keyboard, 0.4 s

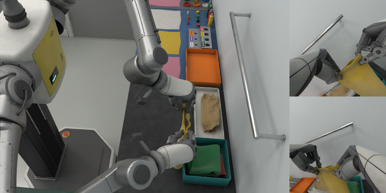R 127 729 457, 26 49 83, 96 -24 -16, 0, tips 17 42 134, 18 59 135, 7 48 68, -11 46 61. L 137 719 543, 26 96 4, -96 26 13, 0, tips 16 -39 135, 18 -56 136, 7 -49 68, -11 -47 60. Base. Camera 1036, 0 77 64, 100 0 0

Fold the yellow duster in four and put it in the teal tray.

R> d23 f22 s4 l1 L> d22 f21 s4 l1
